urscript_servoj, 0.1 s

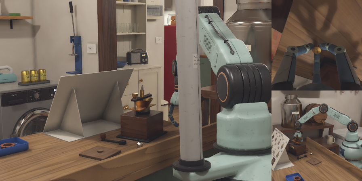R joints 19 51 74 2 50 -135, 577 -200 33, 0 -1 -100, -42 91 -1, 20, tips 0 -18 145, 16 9 146, -15 9 145. Torso joints 312. Base. Camera -766 710 457, 88 -45 -17, -46 -89 -1
servoj([0.3255, 0.8945, 1.2947, 0.0292, 0.8656, -2.3507])
rq_move(219)
set_thumb([0.000, -0.018, 0.145])
set_index([0.016, 0.009, 0.146])
set_middle([-0.015, 0.009, 0.145])
set_torso([0.312])
set_base([0.000, 0.000, 0.0000])

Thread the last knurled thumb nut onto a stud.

servoj([0.3116, 0.8587, 1.2924, 0.0267, 0.9035, -2.3869])
rq_move(246)
set_thumb([0.000, -0.011, 0.143])
set_index([0.007, 0.004, 0.141])
set_middle([-0.007, 0.004, 0.141])
